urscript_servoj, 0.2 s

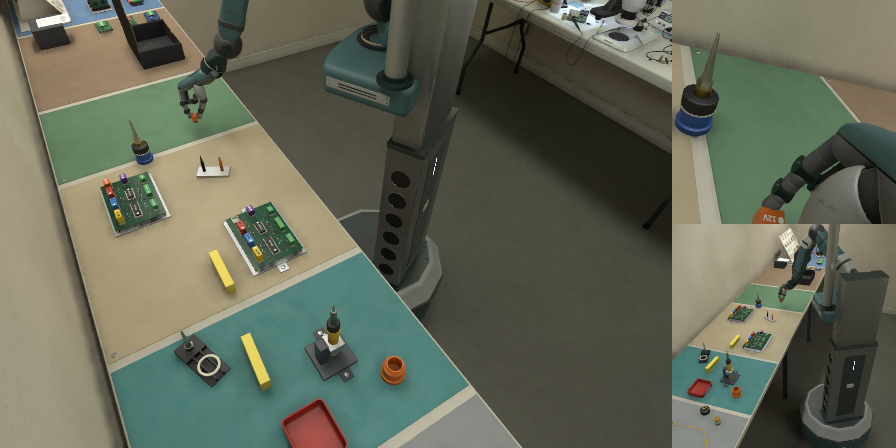R joints -34 45 116 -21 22, 495 328 81, -6 23 -97, 96 29 0, 2, tips 13 34 124, 22 57 126, 6 44 68. Torso joints 756. Base. Camera -426 1075 849, 33 -57 -75, -86 -51 1
servoj([-0.5977, 0.7862, 2.0302, -0.3630, 0.3874])
rq_move(250)
set_thumb([0.013, 0.034, 0.124])
set_index([0.022, 0.057, 0.126])
set_middle([0.006, 0.044, 0.068])
set_torso([0.756])
set_base([0.000, 0.000, 0.0000])

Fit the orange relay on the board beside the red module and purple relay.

servoj([-0.6922, 0.6948, 2.0996, -0.3395, 0.3880])
rq_move(255)
set_thumb([0.019, 0.053, 0.117])
set_index([0.020, 0.037, 0.117])
set_middle([0.006, 0.044, 0.066])
set_base([0.000, 0.000, -0.0001])
